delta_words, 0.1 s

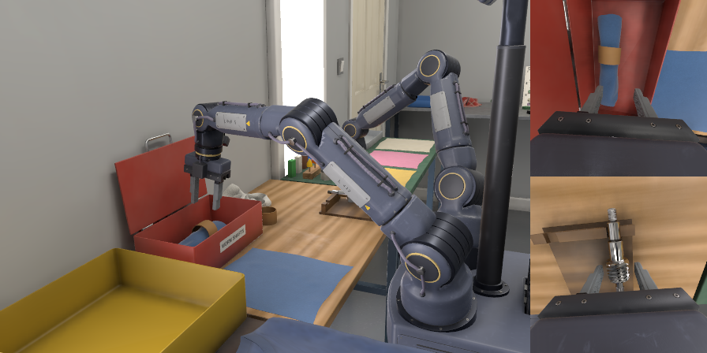R 276 526 1540, 0 100 0, 45 0 89, 56. L -169 412 1201, -13 99 6, 88 15 -45, 56. Camera 560, -1 28 96, 100 4 0

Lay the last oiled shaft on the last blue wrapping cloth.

R right 0 tipaway 0 close 40 L down 1 tipaway 0
